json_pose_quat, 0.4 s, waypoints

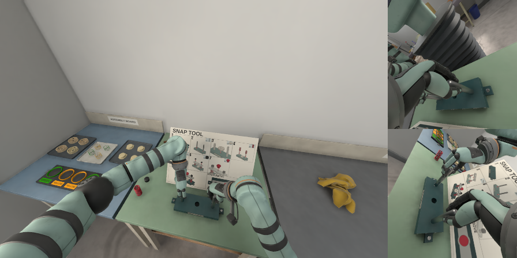R 347 -139 904, 0 0 -100, 80 60 0, 10, tips 14 27 104, 18 49 105, 4 50 105. L 394 -8 903, -1 -1 -100, 99 11 -1, 10, tips 13 -27 104, 18 -49 105, 4 -49 105. Base. Camera 112 -15 1455, 79 -13 -61, -15 -99 1
{"right": {"position": [0.347, -0.139, 0.904], "rotation": [0.001, 0.449, 0.893, 0.002], "gripper": 0.010, "thumb": [0.014, 0.027, 0.104], "index": [0.018, 0.049, 0.105], "middle": [0.004, 0.050, 0.105]}, "left": {"position": [0.394, -0.008, 0.903], "rotation": [0.000, -0.667, -0.745, 0.005], "gripper": 0.010, "thumb": [0.013, -0.027, 0.104], "index": [0.018, -0.049, 0.105], "middle": [0.004, -0.049, 0.105]}, "base": [0.000, 0.000, 0.000]}

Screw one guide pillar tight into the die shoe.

{"right": {"position": [0.348, -0.139, 0.903], "rotation": [0.001, 0.162, 0.987, 0.002], "gripper": 0.016, "thumb": [0.014, 0.023, 0.104], "index": [0.018, 0.053, 0.105], "middle": [0.004, 0.053, 0.105]}, "left": {"rotation": [0.000, -0.415, -0.910, -0.001], "gripper": 0.016, "thumb": [0.012, -0.023, 0.104], "index": [0.017, -0.053, 0.105], "middle": [0.004, -0.053, 0.105]}, "base": [0.000, 0.000, -0.001]}
